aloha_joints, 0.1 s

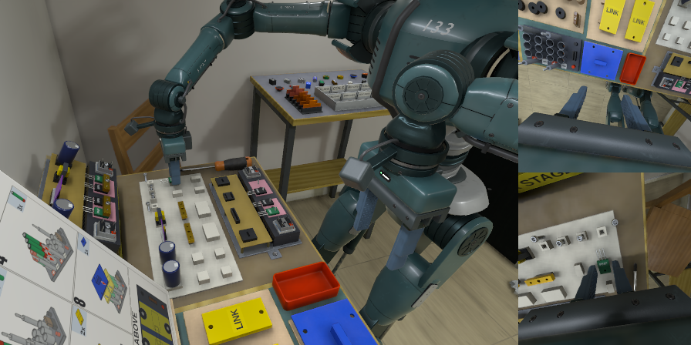R joints 87 33 -113 77 -86 66 -136, 530 -208 32, 0 0 -100, 0 -100 0, 28. L joints 95 73 -87 132 -83 95 -121, 329 274 216, 0 0 -100, 0 -100 0, 62. Torso joints 428. Base. Camera 609 520 534, -32 -76 -56, -94 35 6
[1.664, 1.275, -1.513, 2.298, -1.452, 1.663, -2.108, 0.57, 1.527, 0.575, -1.978, 1.345, -1.506, 1.145, -2.376, 0.26, 0.428, 0.000, 0.000, 0.000]

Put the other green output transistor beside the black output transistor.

[1.664, 1.276, -1.513, 2.299, -1.452, 1.663, -2.107, 0.57, 1.523, 0.574, -1.979, 1.342, -1.509, 1.141, -2.376, 0.26, 0.428, 0.000, 0.000, 0.000]
